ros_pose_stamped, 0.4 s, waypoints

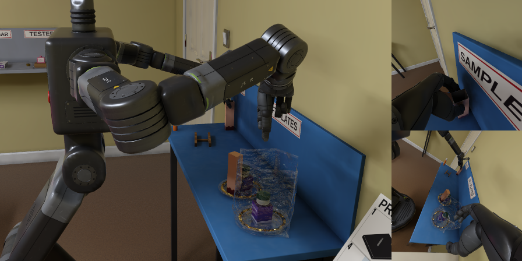R 383 -361 342, 0 0 -100, 34 94 0, 56, tips 15 11 125, 24 82 125, 6 82 126, -10 40 66, -22 39 59. L 595 587 124, 50 -6 -86, -11 -99 0, 24, tips 15 -27 125, 23 -66 125, 7 -66 125, -10 -40 60, -21 -39 54. Base. Camera 33 -1186 648, 21 92 -33, 98 -22 1
right_pose: {position: {x: 0.3832, y: -0.3605, z: 0.3420}, orientation: {x: 0.172, y: 0.985, z: 0.001, w: 0.000}}
right_gripper: {position: 0.0560}
right_thumb: {thumb_x: 0.0151, thumb_y: 0.0110, thumb_z: 0.1245}
right_index: {index_x: 0.0236, index_y: 0.0820, index_z: 0.1255}
right_middle: {middle_x: 0.0062, middle_y: 0.0819, middle_z: 0.1257}
right_ring: {ring_x: -0.0100, ring_y: 0.0402, ring_z: 0.0660}
right_little: {little_x: -0.0216, little_y: 0.0395, little_z: 0.0593}
left_pose: {position: {x: 0.5954, y: 0.5872, z: 0.1235}, orientation: {x: 0.964, y: -0.054, z: 0.261, w: 0.015}}
left_gripper: {position: 0.0240}
left_thumb: {thumb_x: 0.0153, thumb_y: -0.0270, thumb_z: 0.1246}
left_index: {index_x: 0.0234, index_y: -0.0662, index_z: 0.1249}
left_middle: {middle_x: 0.0067, middle_y: -0.0659, middle_z: 0.1253}
left_ring: {ring_x: -0.0096, ring_y: -0.0401, ring_z: 0.0600}
left_little: {little_x: -0.0213, little_y: -0.0395, little_z: 0.0545}
base: {forward: 0.0000, left: 0.0000, turn_left: 0.000}

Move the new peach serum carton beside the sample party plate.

right_pose: {position: {x: 0.3831, y: -0.3605, z: 0.3421}, orientation: {x: 0.172, y: 0.985, z: 0.001, w: 0.001}}
right_gripper: {position: 0.0559}
right_thumb: {thumb_x: 0.0151, thumb_y: 0.0111, thumb_z: 0.1245}
right_index: {index_x: 0.0236, index_y: 0.0822, index_z: 0.1255}
right_middle: {middle_x: 0.0062, middle_y: 0.0817, middle_z: 0.1257}
right_ring: {ring_x: -0.0100, ring_y: 0.0402, ring_z: 0.0662}
right_little: {little_x: -0.0214, little_y: 0.0395, little_z: 0.0593}
left_pose: {position: {x: 0.5882, y: 0.5648, z: 0.1532}, orientation: {x: 0.958, y: -0.119, z: 0.258, w: 0.032}}
left_gripper: {position: 0.0090}
left_thumb: {thumb_x: 0.0154, thumb_y: -0.0344, thumb_z: 0.1232}
left_index: {index_x: 0.0230, index_y: -0.0635, index_z: 0.1242}
left_middle: {middle_x: 0.0065, middle_y: -0.0616, middle_z: 0.1238}
left_ring: {ring_x: -0.0096, ring_y: -0.0411, ring_z: 0.0582}
left_little: {little_x: -0.0211, little_y: -0.0403, little_z: 0.0535}
base: {forward: 0.0000, left: 0.0002, turn_left: 0.000}
